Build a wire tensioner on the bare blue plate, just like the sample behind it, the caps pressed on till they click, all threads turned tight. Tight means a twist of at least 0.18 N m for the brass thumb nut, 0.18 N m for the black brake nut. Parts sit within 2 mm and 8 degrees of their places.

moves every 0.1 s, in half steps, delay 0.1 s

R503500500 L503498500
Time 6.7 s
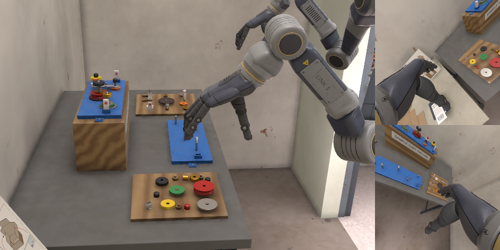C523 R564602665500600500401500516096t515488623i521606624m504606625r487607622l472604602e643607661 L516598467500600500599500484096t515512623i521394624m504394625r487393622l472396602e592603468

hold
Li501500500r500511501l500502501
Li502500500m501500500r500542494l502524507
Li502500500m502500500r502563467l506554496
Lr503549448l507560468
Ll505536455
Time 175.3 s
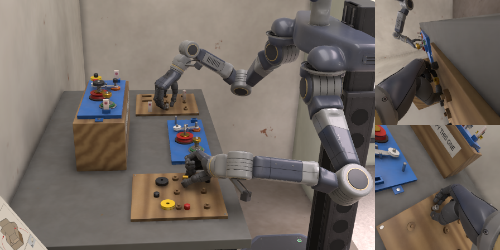C523 R484666684500600500417500444025t515527624i524567625m506567626r490540567l479539560e564657725 L499671546417554516481500402012t516473606i517434608m506457575r490460566l479461559e608656513

Li501505500
Lt501498500i501505500
Lt501497500i501505500
Lt500497500i500505500
Lt500501499i500501499
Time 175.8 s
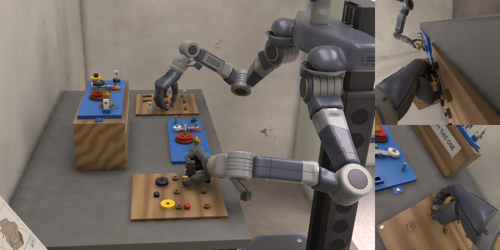C523 R484666684500600500417500444025t515527624i524567625m506567626r490540567l479539560e564657725 L499671546417554516481500402005t517468606i518440608m506457575r490460566l479461559e608656513

Lt501498498i501503497m500500498r500500499l500500499
Lt501496497i501505496m500500497r500500497l500500497
Lt501495498i501506497m500500497
L502500499t501495499m500500497r500500497l501500497
L500492500i501507498m500500497r500500497
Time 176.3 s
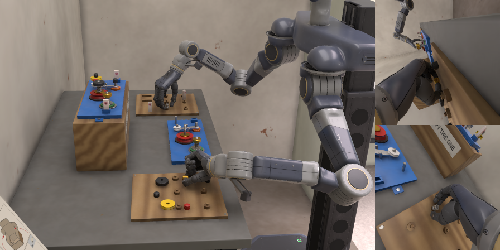C523 R484666684500600500417500444025t515527624i524567625m506567626r490540567l479539560e564657725 L499671546417554516481500402004t517467606i518440607m506457572r490460563l479461557e608656513

L500482500m500500497r500500497l501499498
L501470502t500497498i501504498m500500497r500500497l500500498e497482487
L503462500t500499499i501503499m500500497l500500498
L506456498503496497500r499499499l500499499
L506456495509490492500i500503498m500499499
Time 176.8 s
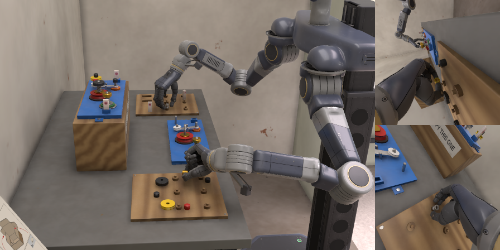C523 R484666684500600500417500444025t515527624i524567625m506567626r490540567l479539560e564657725 L498666546417554516481500402004t518467606i518441608m506457567r491460559l479461554e607653511

L503470495515484487500r500498500l500499500
L503486497518480484500
L502496499519478482500e509492495
L502498499520476480500
L503496500521476482500
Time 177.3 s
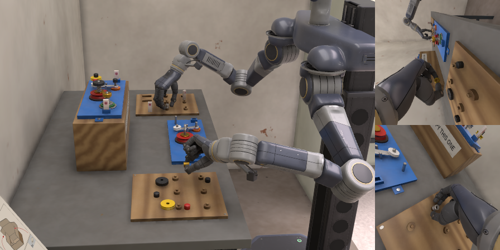C523 R484666684500600500417500444025t515527624i524567625m506567626r490540567l479539560e564657725 L499660544423563511498515401004t518467606i518441608m506456566r490458559l479459553e609650509

L503496500520476483500
L502498499519476482500
L502498499520476480500e506486492
L503498497521476482500
L503498497521478482500
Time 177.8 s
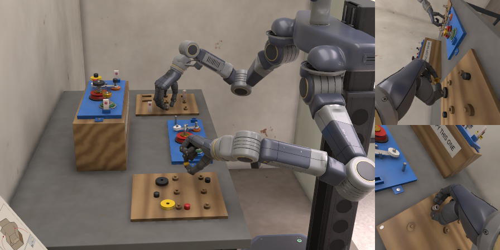C523 R484666684500600500417500444025t515527624i524567625m506567626r490540567l479539560e564657725 L500660544434574508525532408004t518467606i518441608m506456566r490458559l479459553e611648508

L502498496519478482500
L502498496519476482500
L500498497520476480500
L502500499520476480500e502478487
L503500497520476483500
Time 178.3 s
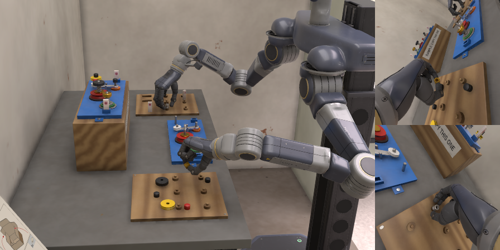C523 R484666684500600500417500444025t515527624i524567625m506567626r490540567l479539560e564657725 L500660543446584510551541424004t518467606i518441608m506456566r490458559l479459553e613645507

L503500495520476483500
L502500496520478480500
L502502496520478480500
L502502496520476480500e500472487
L503500495520476480500
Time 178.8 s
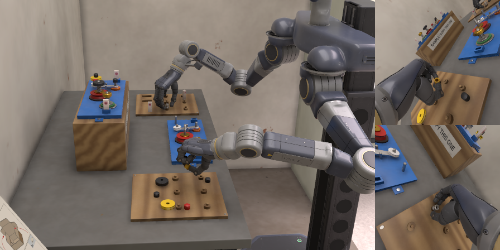C523 R484666684500600500417500444025t515527624i524567625m506567626r490540567l479539560e564657725 L501661542460590516573542446004t518467606i518441608m506456566r490458559l479459553e614639504

L503500495520476483500
L503502497520476483500
L503500497520476480500
L502500496520478480500
L502502496520478480500e491472489
